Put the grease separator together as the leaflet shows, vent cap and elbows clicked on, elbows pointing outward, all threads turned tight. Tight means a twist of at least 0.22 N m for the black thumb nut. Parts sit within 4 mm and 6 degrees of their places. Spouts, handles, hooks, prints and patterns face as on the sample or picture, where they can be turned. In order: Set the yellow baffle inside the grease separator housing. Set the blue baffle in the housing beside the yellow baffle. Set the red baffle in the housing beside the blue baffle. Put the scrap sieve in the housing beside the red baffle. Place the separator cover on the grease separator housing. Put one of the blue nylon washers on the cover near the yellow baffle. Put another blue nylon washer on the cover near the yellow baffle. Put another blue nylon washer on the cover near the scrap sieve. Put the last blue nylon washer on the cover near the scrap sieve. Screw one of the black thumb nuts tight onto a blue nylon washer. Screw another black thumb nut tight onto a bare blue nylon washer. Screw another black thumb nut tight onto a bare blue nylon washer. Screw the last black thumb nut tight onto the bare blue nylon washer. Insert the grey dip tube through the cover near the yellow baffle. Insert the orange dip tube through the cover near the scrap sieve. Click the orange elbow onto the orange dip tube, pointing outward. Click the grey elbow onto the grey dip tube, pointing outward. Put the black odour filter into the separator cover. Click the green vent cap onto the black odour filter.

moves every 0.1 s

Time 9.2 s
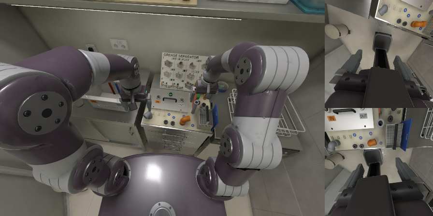C557 R551642356500600500600500498094e549545300 L471626332499600500600501498094e455535273

R500499499500500500460 L500499499
R501502501500497500460 L493501496
R502508505500492500460 L482504492
R504514510500487500476 L469507488
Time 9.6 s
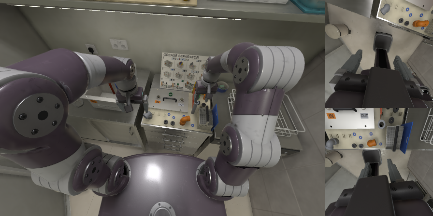C557 R552644358500600500600500505035e549546301 L466627330500600500600500498094e454535272

R505517514500483500500 L459509484
R506520516501481500500 L454510482
R506521516501481500500 L452511481
R507520516501480500500 L452511481
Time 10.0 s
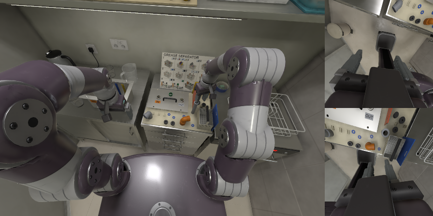C557 R555653365500600500595500532034e551552310 L447632323501600500600499498094e453535267

R507520516501480500500 L451511481
R507520516500481500500 L452511481
R507520516500481500500 L452511481
R507520517501480499500 L451511481
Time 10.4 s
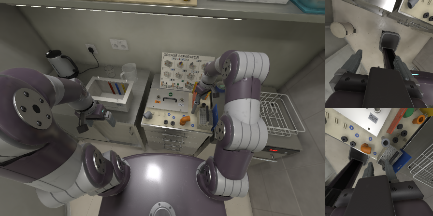C557 R557660372500600499584501554034e553560318 L430636316501600500600499498094e452535267

R507520516501480499500 L451511481500500502500
R506520516501481500500 L452511481
R506520516501481500500 L453510481500500501500
R507520516501481500500 L459509484
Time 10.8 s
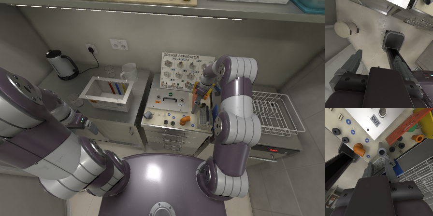C557 R560669379500600499565500576034e554568326 L410641309501600500600499498094e446536272

R507520516501481500500 L467507487
R506517514501483500500 L479504491
R505513511501486500500
R504508506501491500500 L499500497
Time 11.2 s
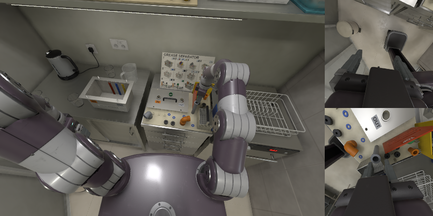C557 R563677385500600500544500590034e556577331 L401643305501600500600499498094e441537274

hold
hold
R500499499
hold
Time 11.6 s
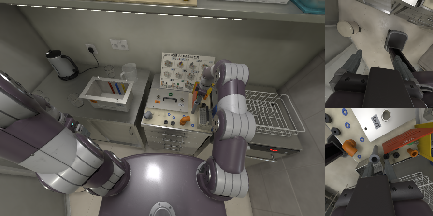C557 R563678386500600500541500591034e556578332 L401643305500600500600500498094e441537275

hold
hold
R501498498 L500498499
hold
hold
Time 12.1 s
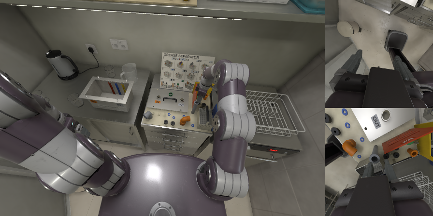C557 R563678386500600500541500591034e556578331 L401643305500600500600500498094e441537274

hold
hold
R500496499 L501497499e500496501
R500490499e500491501 L501490499e499489501
R500483499e500485501 L501483498e499482501
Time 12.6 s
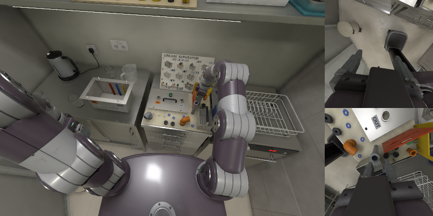C557 R563678386500600500542500591034e556578331 L401643305500600500600500498094e441537274

R500481499e500483501 L500481498e499481501
R500485499e500487501 L500486498e500487501
Le501495501
hold
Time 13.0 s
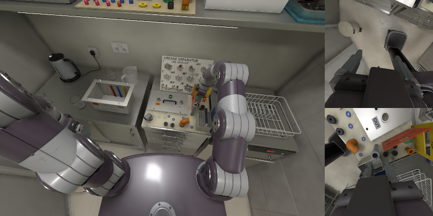C556 R563678386500600500542500591034e556578332 L401643305500600500600500498094e440537275

hold
hold
hold
B502500499
B509500497
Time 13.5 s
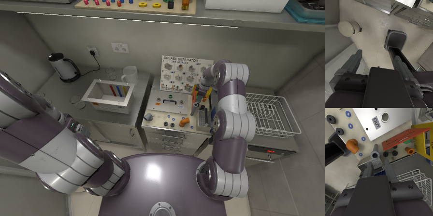C556 R563678386500600500542500591034e556578332 L401643305500600500600500498094e441537275

L500499500 B521501492
B535501488
B546501484
B553501481
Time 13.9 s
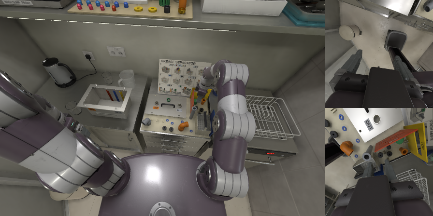C556 R563677387500600501542499591034e557578334 L401643306500600500600500498094e441537277

R501502503 B556502480
B556502480
B550501482
B542501485
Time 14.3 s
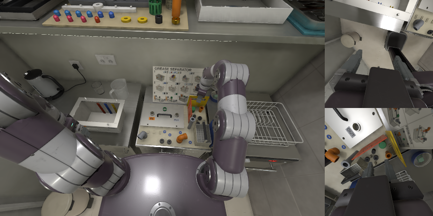C557 R563678385500600500542500591034e557578332 L401643304500600500600500498094e441537276

B530501489
B517500493
hold
hold
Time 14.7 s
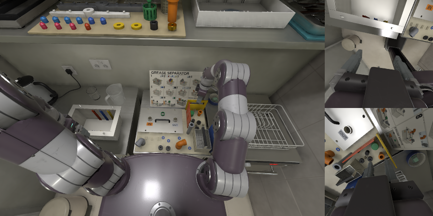C557 R563678384500600500542500591034e556577329 L401643303500600500600500498094e441537272

hold
hold
hold
hold
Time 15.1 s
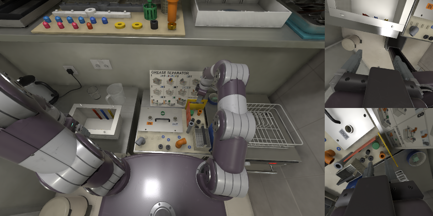C556 R563678386500600500542500591034e556578332 L401643305500600500600500498094e441537275

hold
hold
hold
R501502502500496500500
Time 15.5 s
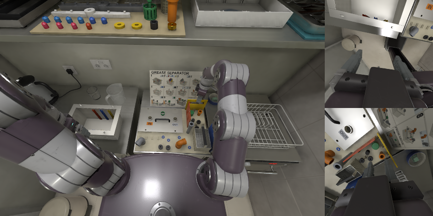C557 R563678386500600500542500591034e556578331 L401643305500600500600500498094e441537274

R502507508500491500500
R504511513500487500500
R505512516500484500500
R505512516500483500500
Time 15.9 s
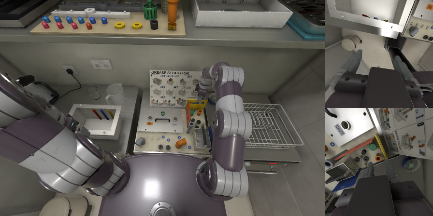C557 R564682391500600500525500597034e557585335 L401643305500600500600500498094e441537274

R505511514501484500500
R504509511501487500500
R503507508501490500500
R502504505501494500500
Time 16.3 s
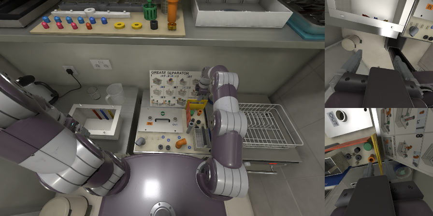C557 R566686396500600500507500600034e558593338 L401643305500600500600500498094e441537274

hold
R500499499
hold
hold
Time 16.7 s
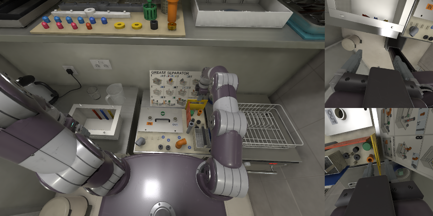C557 R566687397500600500503500600034e558593338 L401643305500600500600500498094e441537274

hold
hold
hold
R503509497
R505519495
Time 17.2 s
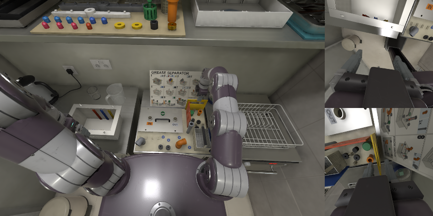C557 R567689396500600500504500600034e558594338 L401643305500600500600500498094e441537274

R505526495
R502527497500500500500
R500527498
R500524499
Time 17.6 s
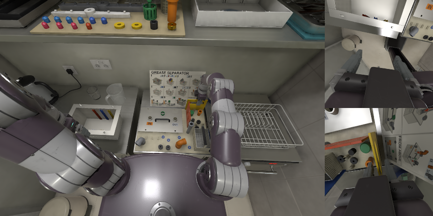C557 R567701395500600500504500600034e559602339 L401643305500600500600500498094e440537274

R500514499
hold
hold
hold
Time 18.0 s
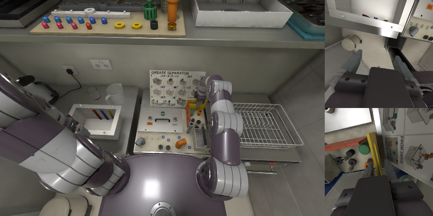C557 R567703395500600500504500600034e559605340 L401643305500600500600500498094e441537274

hold
hold
R500499499500500500466
hold
hold
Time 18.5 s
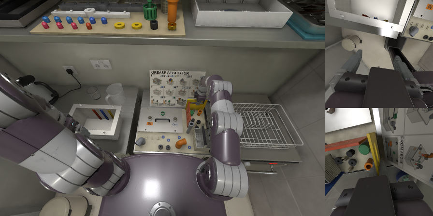C557 R567703395500600500504500600008e559605340 L401643305500600500600500498094e441537274

hold
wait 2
R502487499
R505474499
R512467498
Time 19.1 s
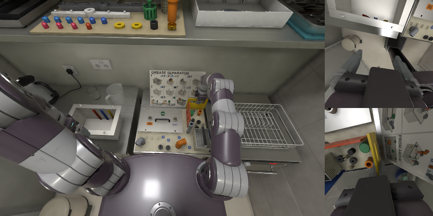C557 R568698395500600500504500600007e560601339 L401643305500600500600500498094e441537274

R517467496
R518463490500498500500
R515460483500496500500
R509458473499493500500
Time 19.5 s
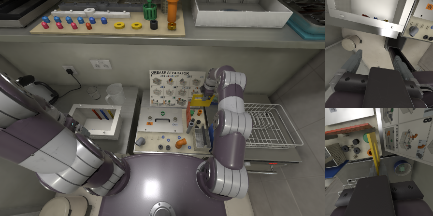C557 R574686393500600501502499600007e563588335 L401643305500600500600500498094e440537274

R503457463499490500500
R498458457499487500500
R494460455499485500500
R489465454499483500500
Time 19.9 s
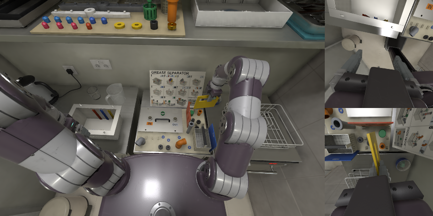C557 R575669378500600501486499599007e562566322 L401643305500600500600500498094e440537274

R483469454499482500500
R472475461499481500500
R461479469498480500500
R452484477498480501500
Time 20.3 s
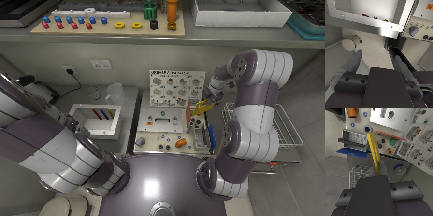C556 R564656360501600501458500591007e555553309 L401643305500600500600500498094e440537275

R447487483499480501500
R444490488500479501500
R443492491500479501500
R443494494499479501500
